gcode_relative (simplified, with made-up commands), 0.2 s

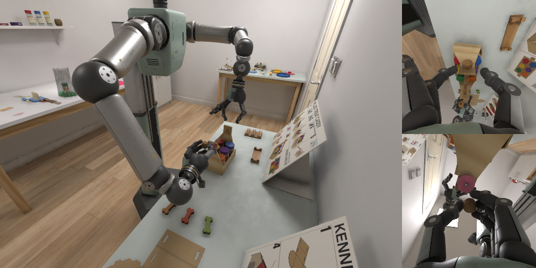R 338 -390 163, 15 99 -1, -90 13 -42, 21, tips 0 -19 145, 23 11 145, 0 19 147, -23 11 145. L 431 -156 183, -8 -23 -97, 95 -32 0, 43, tips 0 31 145, 23 -101 131, 0 -30 147, -23 -102 129. Base. Camera 421 -958 566, -15 85 -51, 98 18 2

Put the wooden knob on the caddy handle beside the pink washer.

T1 G91 G1 X5.8 Y-7.0 Z-17.3 A-0.7 B-6.8 C-6.7 S5.6
T1 M100 (thumb) 0.0 1.0 -0.4
T1 M100 (index) 0.0 -0.9 -0.8
T1 M100 (middle) 0.0 -1.1 -0.7
